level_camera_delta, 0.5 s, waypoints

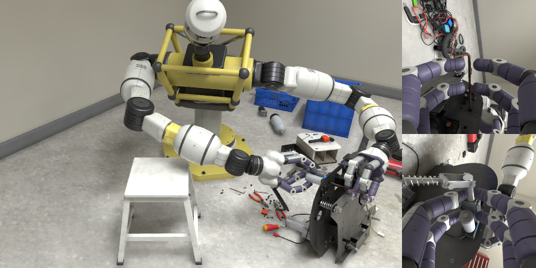R 474 875 1226, 94 29 20, 23 -93 30, 12, tips 30 -15 234, 29 23 235, -29 28 234, -29 -31 234. L 608 838 1050, -64 28 -71, -31 -95 -9, 15, tips 29 20 210, 29 -20 211, -29 -20 211, -29 20 210. Camera 1221, 1 49 87, 100 -2 0

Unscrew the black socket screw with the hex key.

R499500499500499502488t501521491i499454473m499468488r499538484 L500498499487503513499i500500500m500499500r500501500
